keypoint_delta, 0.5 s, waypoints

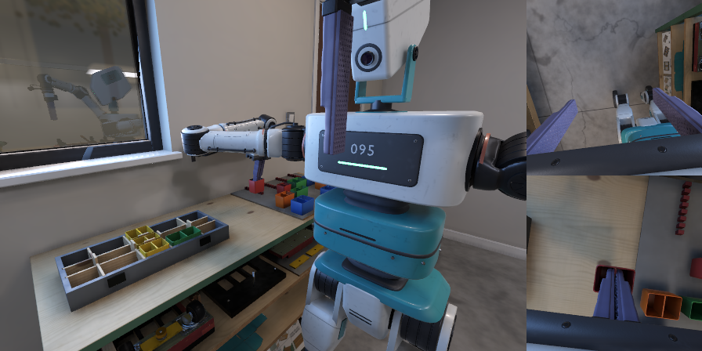R -36 301 1017, -18 97 18, 70 0 72, 2. L 119 30 189, 0 100 0, -72 0 70, 128. Base. Camera 443, 0 26 97, 100 2 0

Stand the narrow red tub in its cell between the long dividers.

R352498366502499502496500496 L500500500500499500500500500
